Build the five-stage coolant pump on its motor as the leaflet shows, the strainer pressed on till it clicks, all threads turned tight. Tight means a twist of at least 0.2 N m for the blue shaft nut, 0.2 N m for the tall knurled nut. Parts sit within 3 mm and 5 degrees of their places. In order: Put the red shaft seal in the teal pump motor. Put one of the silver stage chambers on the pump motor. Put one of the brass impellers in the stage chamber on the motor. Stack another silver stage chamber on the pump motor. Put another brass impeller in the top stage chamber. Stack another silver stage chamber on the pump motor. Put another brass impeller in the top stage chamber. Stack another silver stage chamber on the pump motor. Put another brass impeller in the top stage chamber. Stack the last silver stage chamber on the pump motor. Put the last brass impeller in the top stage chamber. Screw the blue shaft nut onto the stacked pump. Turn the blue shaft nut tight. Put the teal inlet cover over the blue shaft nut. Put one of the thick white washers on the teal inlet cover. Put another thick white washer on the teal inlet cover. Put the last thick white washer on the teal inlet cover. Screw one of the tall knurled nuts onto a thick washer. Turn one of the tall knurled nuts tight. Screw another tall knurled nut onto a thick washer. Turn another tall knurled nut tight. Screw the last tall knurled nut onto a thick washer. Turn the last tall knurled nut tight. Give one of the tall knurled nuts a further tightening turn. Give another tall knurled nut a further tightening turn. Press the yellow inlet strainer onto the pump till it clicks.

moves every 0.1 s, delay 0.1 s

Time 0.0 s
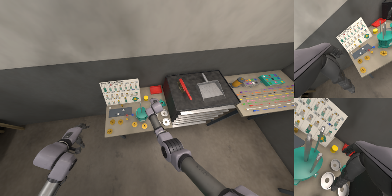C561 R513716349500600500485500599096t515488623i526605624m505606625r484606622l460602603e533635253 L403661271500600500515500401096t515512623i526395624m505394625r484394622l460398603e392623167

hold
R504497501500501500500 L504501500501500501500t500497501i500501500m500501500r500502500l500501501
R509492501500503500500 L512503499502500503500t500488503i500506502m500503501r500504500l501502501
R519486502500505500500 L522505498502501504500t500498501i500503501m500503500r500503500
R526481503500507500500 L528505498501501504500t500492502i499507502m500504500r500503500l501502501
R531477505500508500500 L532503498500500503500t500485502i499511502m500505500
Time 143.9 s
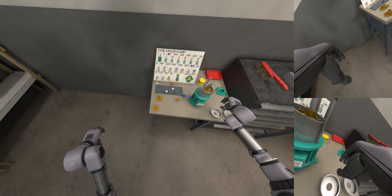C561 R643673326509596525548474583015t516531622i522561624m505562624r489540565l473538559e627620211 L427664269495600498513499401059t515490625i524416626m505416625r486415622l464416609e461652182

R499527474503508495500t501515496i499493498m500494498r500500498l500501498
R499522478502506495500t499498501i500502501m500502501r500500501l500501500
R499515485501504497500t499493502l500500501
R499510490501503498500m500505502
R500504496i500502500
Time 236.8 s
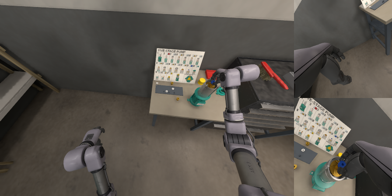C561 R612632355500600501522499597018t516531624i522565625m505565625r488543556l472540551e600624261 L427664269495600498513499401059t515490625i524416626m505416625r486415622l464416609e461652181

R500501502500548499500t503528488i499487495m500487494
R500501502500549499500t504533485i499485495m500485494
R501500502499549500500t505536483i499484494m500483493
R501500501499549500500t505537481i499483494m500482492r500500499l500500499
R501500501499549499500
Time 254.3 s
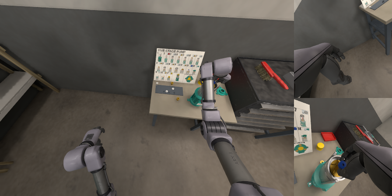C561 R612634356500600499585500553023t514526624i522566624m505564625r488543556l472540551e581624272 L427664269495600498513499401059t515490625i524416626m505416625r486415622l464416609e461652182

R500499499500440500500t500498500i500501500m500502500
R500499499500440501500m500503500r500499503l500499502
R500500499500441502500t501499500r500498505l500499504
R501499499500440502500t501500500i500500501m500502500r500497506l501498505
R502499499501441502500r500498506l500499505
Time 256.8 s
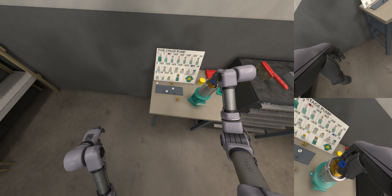C561 R612633356499600500548500587018t515530624i522562625m505563624r488542556l473539552e591626265 L427664269494600498513499401059t515490625i524416626m505416625r486415622l464416609e462652182

R502500501499558499500t504528489i499488496m500489495l500501499
R502500501499559499500t504532486i499487495m500487494
R501500501498557499500t504529489i499488496m500489495
R501499500498543499500t502512497i500495499m500495499
R501499499499524499500t501499500i500501500m500500501l500500501
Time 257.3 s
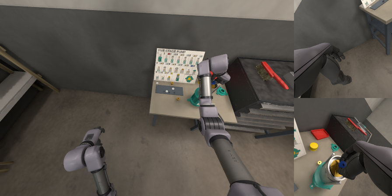C561 R612633356499600500600501504018t514530624i522562625m505563624r488543556l472540551e573615281 L427664269494600498513499401059t515490625i524416626m505416625r486415622l464416609e462652181

R501500499499492499500m500500499
R500501500499462500500t501500500i500501500m500501499
R500501499499445500500t500500499i500501500
R500500498500441500500t499499500i500503500m500502500
R500500499500440500500t499498500i500504500m500503500
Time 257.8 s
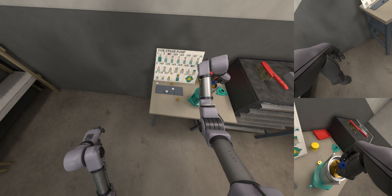C561 R612634356500600499588500547023t515526624i522564625m505564624r488543556l472540552e582625271 L427664269495600498513499401059t515490625i524416626m505416625r486415622l464416609e461652181

R499500500500440500500t500498500i500503500
R499499499500439501500i500501500
R500499499500439501500m500501500r500499503l500499502
R500499499500439501500i500501500m500501500r500499505l500499504
R500500499500440502500m500502501r500499505l500499505
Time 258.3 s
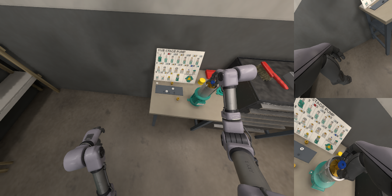C561 R612634355502600499500501600028t515524624i522567625m505567624r488542557l472539553e607620259 L427664269495600498513499401059t515490625i524416626m505416625r486415622l464416609e461652181

R501499499500440502500t500500501i500502501r500499506l500499504
R501499500501441502500r500498506l500499504
R500498501501450501500t501503500i500497500m500496500r500499504
R499499500500461501500t501506500i499494500m500495500
R500500500500467500500m500495500
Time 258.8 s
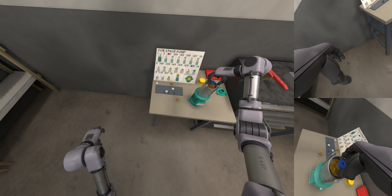C561 R612633355501600500420500560029t515525624i522568626m505568625r489540566l473538559e607607270 L427664269495600498513499401059t515490625i524416626m505416625r486415622l464416609e461652181

R501500500500470500500t500504500i500499500m500496500
R500499499500480500500t500506499i500495499m500497499
Rt502521493i499486496m500491496r500500498l500500498
R501501499499509499500t503528489i499484495m500488494r500500497
R501501500499522499500r500500497l500500497
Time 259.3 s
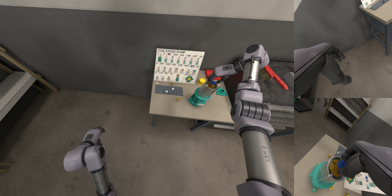C561 R612633355500600501403499523018t515530624i522564626m505563625r489540565l473538558e599593282 L427664269495600498513499401059t515490625i524416626m505416625r486415622l464416609e461652181

R500501499500528500500t503527489i499483494m500486494r500500497
R500500500500531500500t504529488i499482494r500500497l500500498
R500501500500542500500t504530487i498481493m500485493r500500497l500500498
R500501500500553500500t504527489i499483494m500487494r500501497l500500498
R499501500501558500500t503524491i499485495m500489496r500501497l500501498
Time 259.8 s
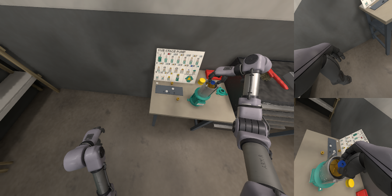C561 R612633355501600499434501575017t515531624i522564626m505562625r489540560l473538555e609612264 L427664269495600498513499401059t515490625i524416626m505416625r486415622l464416609e461652181

R499501501501558500500t503522492i499486496m500490496l500501498
R499501501501558500500t503520493i499487496m500491497r500501498l500501498
R500501501501559500500t502519494i499488497m500492497l500501498
R500501501500559500500t502517495i499489497r500501499
R501501501500559500500t502517495i499490497m500494498r500501499l500501499
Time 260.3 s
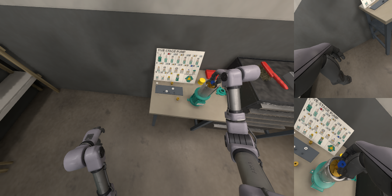C561 R612633355500600500533500594018t515530624i522564626m505562625r488542556l472539551e596625263 L427664269494600498513499401059t515490625i524416626m505416625r486415622l464416609e462652182

R501501501499558499500t503516495i499491497
R500501501499559499500t503516495i499492497m500496498
R500501501499559499500i499493498
R500500501499556499500t503520494i499491498m500494498
R500500501499535498500t505526491i499488497m500491497
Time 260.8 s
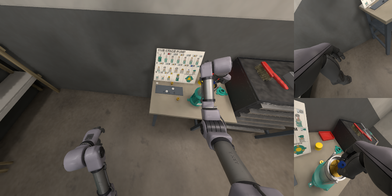C561 R612634356499600500598501518019t514529624i522563625m505562625r488543556l472540551e574617280 L427664269494600498513499401059t515490625i524416626m505416625r486415622l464416609e462652182

R500500500499514499500t505528490i499487496m500490496
Rt506525492i499488496
R501500501500500500500t505522493i499489496m500492496
Rt504519494i499490497m500493497
Rt504517495i499492497m500495498
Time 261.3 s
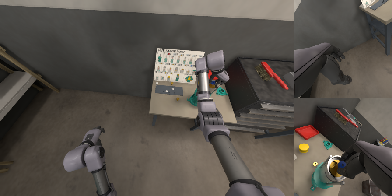C561 R612633356500600500600500497018t514529624i522562626m505562625r488543556l472540551e572615282 L427664269495600498513499401059t515490625i524416626m505416625r486415622l464416609e461652181

R500500501500501500500t503512497i500495498m500496499
R500500501500505500500t501504499i500498499m500499499
Rt500499500i500499500m500500499
R500501501500483500500i500500501
R500501501500457500500i500501500m500501500
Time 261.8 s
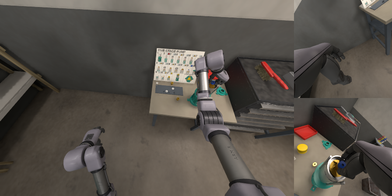C561 R612633356500600500600500495021t514527625i522564626m505563625r488543556l472540551e573616281 L427664269495600498513499401059t515490625i524416626m505416625r486415622l464416609e461652182

R500501499500444500500t500499500
R500500498500442500500t500498500i500503500m500503500
R500499499500440500500t500496499i501506500m500505500r500499503l500499502
R500499499501441500500t500497500r500499505l500499504
R500500499501441501500t500499500i500503500r500499505l500499504
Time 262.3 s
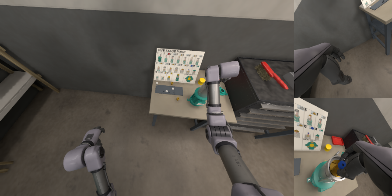C561 R612634356501600499565500576027t515525624i522567626m505566625r488542556l472540551e588626267 L427664269495600498513499401059t515490625i524416626m505416625r486415622l464416609e461652182

R500500499500440501500t500501500r500499506l500499505
R500499499500440501500r500499505l500499504
R501499500500441502500i500499500r500499504l500499503
R501499500500442502500m500501501l500499502
R501499500500442502500t500502500i500496499m500499500
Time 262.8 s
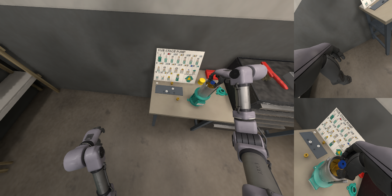C561 R612634355502600499454501589030t515524624i522569626m505569625r489540565l473538558e610613263 L427664269495600498513499401059t515490625i524416626m505416625r486415622l464416609e461652181

R500499500500452501500t500505500i499493499m500496500
R500499500500462501500m500495500
R501500500500468500500t500504500i500501500m500496500
R501499500500472500500i500499500m500499500
R499499499500482500500t502517495i499490497m500493497r500500498l500501499
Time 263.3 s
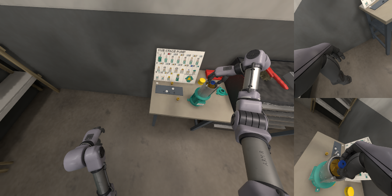C561 R613634355500600501405500532022t515528624i522566625m505565625r489540566l473537559e600594282 L427664269495600498513499401059t515490625i524416626m505416625r486415622l464416609e462652181

R499500499500495499500t503527489i499483494m500488494r500500497l500500497
R500501499500511499500t503523492i499487496m500491496r500500497
R500501499500523500500t503525490i499486495m500491496r500500497l500500498
R500500499500528500500t504527489i499485495m500490496r500500497l500500498
R500500500499532500500t505531486i499482493m500487494r500500497l500500498
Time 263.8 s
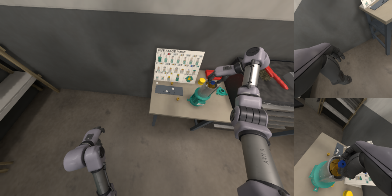C561 R612634355500600501407500537017t514531624i522564625m505563624r489540562l473537556e602599278 L427664269495600498513499401059t515490625i524416626m505416625r486415622l464416609e461652181

R500501500500542500500t506534484i498480493m500485493r500501497l500500498
R499501500500553500500t507535483i498480492r500501497l500501498
R499500500501557500500t506530487i499482494m500488495l500501498
R499501501501559500500t506531486i498481493m500487494r500501498l500501498
R499501501501558500500t505529487i499482494m500488495l500501498
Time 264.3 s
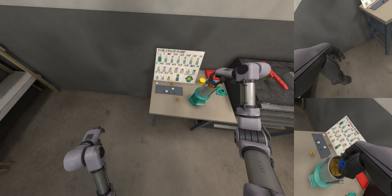C561 R612634355501600499462501593017t514532624i522564625m505562624r488541557l473538553e610616260 L427664269495600498513499401059t515490625i524416626m505416625r486415622l464416609e461652182

R499500502501558500500t505527488i499484494m500490495r500501499
R500500502500558500500t505526490i499485495m500491496l500501499
R500501502500560500500t505525490i499486495m500492497
R500500502499559499500t505526490
R501500502499558499500
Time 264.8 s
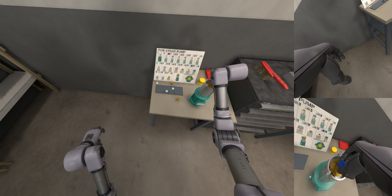C561 R612634355499600500563500578017t514530624i522563625m505561623r488543556l472540551e590626266 L427664269494600498513499401059t515490625i524416626m505416625r486415622l464416609e462652182

R501500502499559499500
R501500502499555499500t504520493i499490497m500494498
R501500502499538499500t501506498i500497499m500498499
R501500501499515499500t501500500i500501500m500501500
R500500501499482500500t501500500
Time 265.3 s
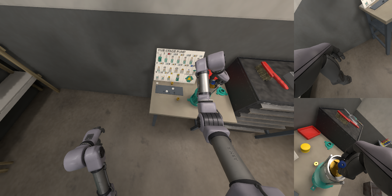C561 R612634356500600501600500493019t513528624i522563624m505562624r488543556l472540551e572614282 L427664269494600498513499401059t515490625i524416626m505416625r486415622l464416609e462652182

R500501501499455500500i500502500m500501500
R500501500500443500500t501501500i500502500m500501500
R499500499500441500500t500498499i500504500m500503499
R500499499500440500500t500498499i500503500m500504499
R500499499500440500500t500498499i500501500m500502500
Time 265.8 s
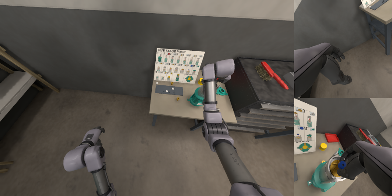C561 R612634356500600500572500569025t514525624i522567625m505565623r488543556l472540551e588626267 L427664269495600498513499401059t515490625i524416626m505416625r486415622l464416609e461652182

R500500499500439500500t500498500m500501501r500499503l500499502
R500500499500440501500t501499501i500501501m500501502r500498506l500499504
R500500499500441502500t501500501m500502501r500498506l500499504
R501500499500442502500r500499506l500499505
R501499500500440502500l500499504
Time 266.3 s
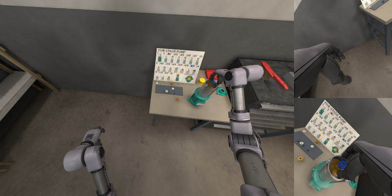C561 R612634355502600499472501596030t515524624i522569626m505568625r489540562l473539555e610616260 L427664269495600498513499401059t515490625i524416626m505416625r486415622l464416609e461652181

R502498500500443501500t500502500i500497499m500498500r500500503l500499504
R500499501501453501500t500504500i499494499m500496500
R500499500500463501500t500504500i500495500m500496500
R500500499500468500500t500504500i500501500m500496500
R500499499500473500500t500504500m500499500
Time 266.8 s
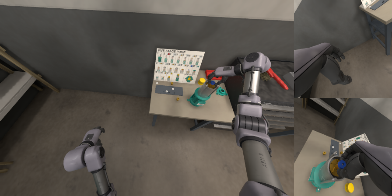C561 R612634355500600500409500541023t515528624i522566626m505565625r489540566l473537560e602598278 L427664269495600498513499401059t515490625i524416626m505416625r486415622l464416609e462652181

R500500499500483500500t500499500i500499500
R500500500499497499500t501511497i499492499m500494498r500500499l500500499
R500501500499513499500t502527490i499484496m500487495r500500497l500500497
R500501500500524500500t504535484i499482493m500483492
R500500500500528500500t503529489i499486495m500486494r500500497l500500497
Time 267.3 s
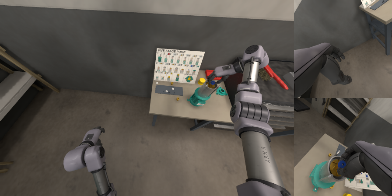C561 R612634355500600500406500534018t515530624i522563625m505563625r489540564l473537558e602600278 L427664269495600498513499401059t515490625i524416626m505416625r486415622l464416609e461652181

R500500501500532500500t504532485i499484493m500484492r500500497l500500498
R500501501500544500500t505536483i499482493m500482491l500500498
R500500501501553500500t504534484i499483494m500484492r500500497l500500498
R500500501501558500500t504532485i499484494l500501498
R500500501501558500500t504531486m500485493r500501497l500501498
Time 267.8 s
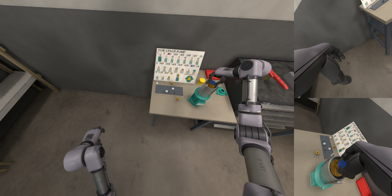C561 R612634355501600499454501589017t515531624i522563625m505563625r489540559l473537554e610616260 L427664269495600498513499401059t515490625i524416626m505416625r486415622l464416609e461652182

R500500502501559500500t503528488i499486495m500486494l500501498
R501500502501558500500t503527489m500487494r500501498l500501498
R501500502500559499500t503526490i499488496m500488495r500501499
R502500502499558499500t503526490r500501499l500501499
R502500502499558499500r500501499l500501499
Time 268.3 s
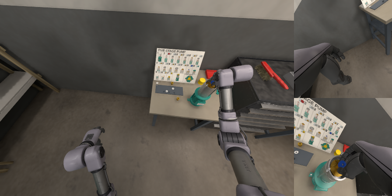C561 R612634356499600500555500583017t515530624i522563625m505563624r488542556l472539551e589626266 L427664269494600498513499401059t515490625i524416626m505416625r486415622l464416609e462652182

R502500501499559499500t503525490i499489496m500489495
R502500501499559499500
R501500500499551498500t503526490
R501500500499530498500t504529488i499488496m500488495
Rt505531487i499487496m500487494
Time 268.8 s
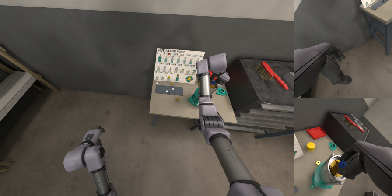C561 R612634356500600500600500501017t514530624i522562624m505563624r488543556l472540551e572615281 L427664269494600498513499401059t515490625i524416626m505416625r486415622l464416609e462652181

Rt505529489i499489496m500488495
Rt505531487i499487495m500486494
R501500500500501500500t503521493i499491497m500491496
R501500500500506500500t501505499i500498500m500498499
R501500500500501500500t500499500i500501500m500501500
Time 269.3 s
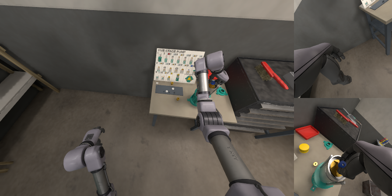C561 R612634356500600500600500495018t514530624i522562625m505563624r488543556l472540551e572614282 L427664269495600498513499401059t515490625i524416626m505416625r486415622l464416609e462652181

R501500500499477500500
R500501499500453500500i500501500m500501500
R500501498500441500500t500500499i500502500m500501500
R500500498500440500500t499498499i500504500m500504500
R500499500500440500500i500503500m500503500
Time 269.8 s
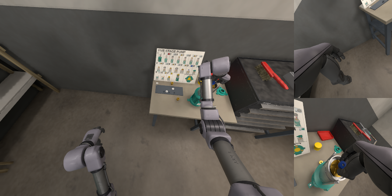C561 R612634355500600499584500555023t515527624i522565625m505565625r488543556l472540551e584625269 L427664268495600498513499401059t515490625i524416626m505416625r486415622l464416609e461652181

R500499500500438500500t500498500
R500500499500439501500t500499500
R499499499500439501500r500499503l500499502
R499499499501441502500t500500501i500501500m500501500r500498506l500499504
R500499499501440502500r500497506l500499504
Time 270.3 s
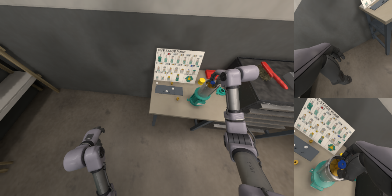C561 R612634355502600499500501600028t514524623i522567625m505568625r488542556l472540551e605621259 L427664269495600498513499401059t515490625i524416626m505416625r486415622l464416609e461652181

R501499500500440501500t501500501i500501500m500502501r500499505l500499505
R501498501500444501500i500501500r500500504l500499504
R499498501501454502500l500499503
R500499500501465501500r500500502l500499502
R501500499500471500500
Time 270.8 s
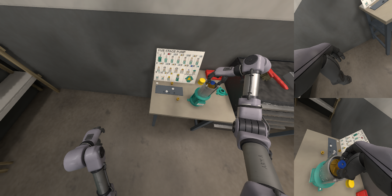C561 R612634355500600501413500549030t515524624i522569625m505569625r489540565l473538558e604602275 L427664269495600498513499401059t515490625i524416626m505416625r486415622l464416609e461652181

R500500500500474500500t500502500m500498500r500500501l500500501
R499499500500482500500t500506500i500496500m500495500
Rm500495500
Rt500505500i500496500m500495500
Rt500499500i500496500m500499500
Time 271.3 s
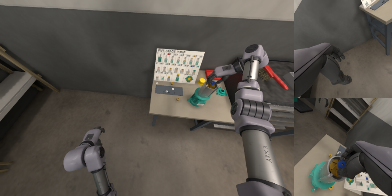C561 R612634355499600501402499520022t515528625i522566625m505565625r489540566l473537559e598590284 L427664269495600498513499401059t515490625i524416626m505416625r486415622l464416609e462652181

Rt500501499i500501500m500499499
Rt501516495i500494498m500493497r500500499l500500499
Rt503529489i499488496m500487494r500500497l500500497
R501500500500501500500t503529489i499486496m500485494
R500500500500510499500r500500497l500500497
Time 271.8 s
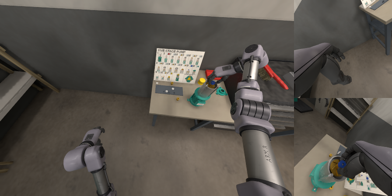C561 R612634355500600501402500521018t515531624i522564625m505564625r489540564l473538557e598590284 L427664269495600498513499401059t515490625i524416626m505416625r486415622l464416609e461652181

R500500500500520499500r500500497
R500500500500526500500t504531487i499484495m500484493l500500498
R500500500500533501500t505534484i499483494m500482492r500500497l500500498
R500500501500538500500t506538481i498481492m500480490l500501498
R500500501500540500500t506537482m500481491r500501497l500501498
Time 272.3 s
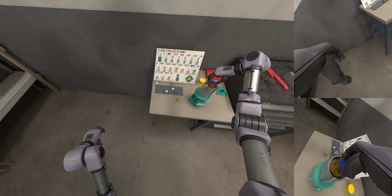C561 R612634355501600500420501560017t514532624i522564625m505563625r489540560l473538554e608608269 L427664269495600498513499401059t515490625i524416626m505416625r486415622l464416609e461652182

R500500501501540500500t505536483i499482493l500501498
R500500501501541500500t505535483m500482491r500501498
R500500501501541500500t505534484i499484494m500483492r500501499l500501499
R500500501500541500500t505532485m500484492r500501499
R500500502500541500500t505532486i499485495m500484493r500501499l500501499
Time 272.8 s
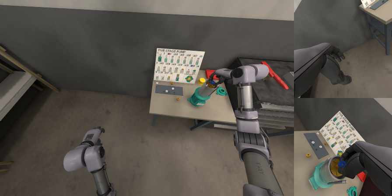C561 R612634355501600500474500596017t514531624i522564625m505563625r488542557l473539552e610618259 L427664269495600498513499401059t515490625i524416626m505416625r486415622l464416609e461652182

R501500502500541500500t505531487
R501500502500541500500m500485493
R501500502500541500500
R501500501500541500500t506530487i499487495
R502501501499541499500m500486494
